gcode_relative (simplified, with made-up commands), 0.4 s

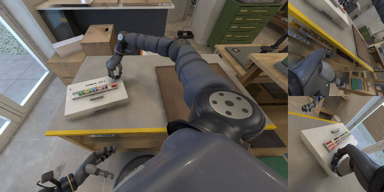R 597 -275 79, -1 -2 -100, 3 100 -2, 17, tips 15 30 124, 24 61 125, 6 62 125, -10 41 59, -21 39 54. L 236 9 23, -60 -78 -18, -76 49 42, 96, tips 15 12 123, 21 -106 124, 4 -106 125, -13 -107 122, -28 -104 102. Base. Head -43 53. Camera 104 -51 545, 44 -41 -80, -68 -73 0

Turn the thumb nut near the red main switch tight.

T1 G91 G1 X0.6 Y-0.2 Z-0.6 A0.2 B-0.6 C-38.5 S1.9
T1 M100 (thumb) 1.1 0.1 -0.9
T1 M100 (ring) 0.1 0.2 -1.6
T1 M100 (little) -0.4 0.8 -1.1
